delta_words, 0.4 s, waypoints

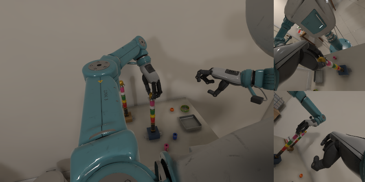R 247 323 487, -47 79 40, -61 -62 50, 30, tips 16 16 107, 16 78 107, 6 44 74. L 36 355 506, 2 100 0, -57 1 82, 17, tips 15 -32 124, 24 -64 125, 6 -64 126. Base. Camera 635, -5 55 84, 100 9 0

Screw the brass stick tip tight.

R right 0 tipaway 0 open 1t500500500i500500500m500500500 L right 1 near 1 cw 9 tipleft 1 close 15t499484495i499508498m500508497 B500500500
